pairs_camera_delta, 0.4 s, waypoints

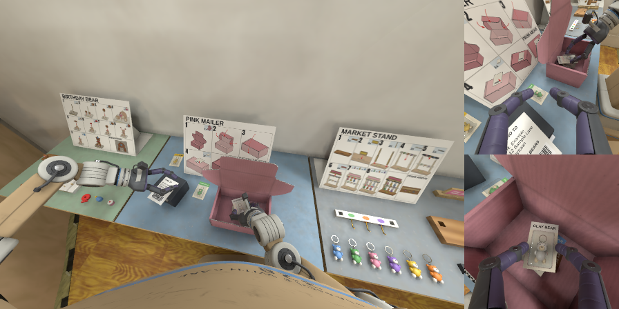R 40 224 641, -24 10 97, 92 -30 26, 43, tips 0 -29 146, 0 30 147. L -224 105 596, 79 19 58, 28 73 -62, 26, tips 0 22 146, 0 -21 147. Base. Camera 693, 0 -64 -77

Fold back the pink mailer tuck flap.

R: position x=+0 y=-7 z=-10 grip=-4 thumb thumb_x=+0 thumb_y=+0 thumb_z=+0 index index_x=+0 index_y=-2 index_z=+0 | L: position x=+11 y=+5 z=-2 grip=-2 thumb thumb_x=+0 thumb_y=-1 thumb_z=+0 index index_x=+0 index_y=+1 index_z=+0
